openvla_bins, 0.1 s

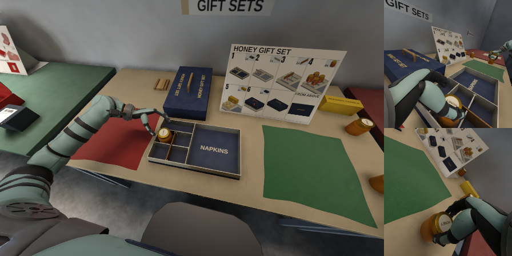R 651 165 397, 4 58 81, -5 -81 58, 48, tips 12 7 105, 18 68 106, 3 68 106. L -124 -3 509, 62 77 14, -68 62 -39, 63, tips 13 -1 105, 18 -78 106, 4 -77 105. Base. Camera 511, -4 -58 -81

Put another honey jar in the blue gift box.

128 128 128 128 128 128 97 129 138 126 128 122 127 128 126 127 128 128 128 128 128 128 201 128 128 128 128 128 128 128 128 128 128 128 128
